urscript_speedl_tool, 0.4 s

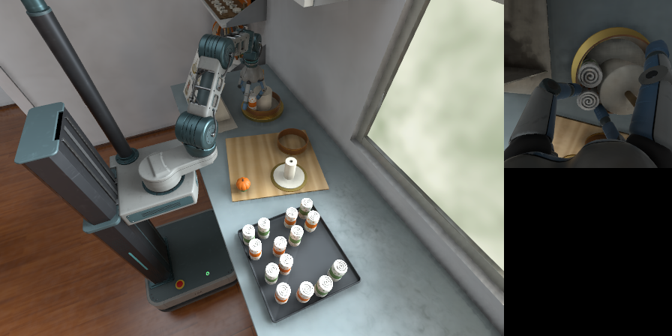R -12 743 1066, 0 100 0, 95 0 -30, 39, tips 0 -28 157, 118 0 143, 0 30 158, -120 0 142. Base. Camera 1683, -1 78 63, 100 2 0

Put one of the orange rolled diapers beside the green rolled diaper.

speedl(in_tool([0.001, -0.001, 0.011, 0.00, 0.00, 0.00]), a=5)
rq_move(184)
set_thumb([0.000, -0.013, 0.002])
set_index([0.000, 0.000, 0.000])
set_middle([0.000, 0.018, 0.002])
set_ring([0.000, 0.000, 0.000])
set_base([0.000, 0.000, 0.000])
